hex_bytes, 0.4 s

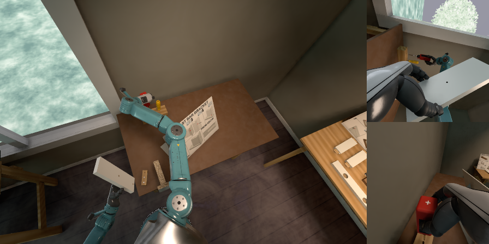R -177 880 605, -23 82 53, 93 2 37, 35, tips 8 23 123, 17 72 126, 5 74 126. L -228 865 108, 56 -73 39, 14 -38 -92, 69, tips 15 -7 125, 21 -90 125, 4 -91 125. Base. Camera 1910, 7 89 45, 100 -7 0

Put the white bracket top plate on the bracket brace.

71D7F9970800800800C9E8008008008008008008008008008008008008008008006EA800800800800800800800800800800800800
